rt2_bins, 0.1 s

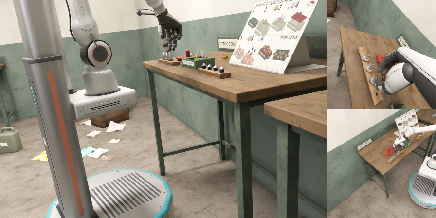R 516 81 954, 3 2 -100, 88 48 3, 28, tips 21 41 176, 34 91 178, 9 91 177, -14 57 94, -30 56 84. Base. Camera -375 -1227 1058, 50 82 -28, 83 -55 -11

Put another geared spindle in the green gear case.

0 128 128 125 128 128 128 202 128 128 128 128 128 128 128 128 128 128 128 128 128 128 128 128 128 128
